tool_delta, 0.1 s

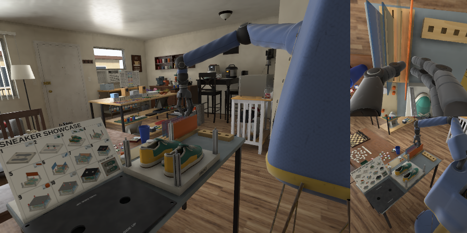R 60 293 1338, 3 100 -2, 81 -4 -59, 12, tips 0 -18 176, 15 17 178, -15 16 178. Base. Camera 476, -1 23 97, 100 4 0

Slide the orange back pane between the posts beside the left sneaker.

R499500505500500500500t500500500i500500500m500500500
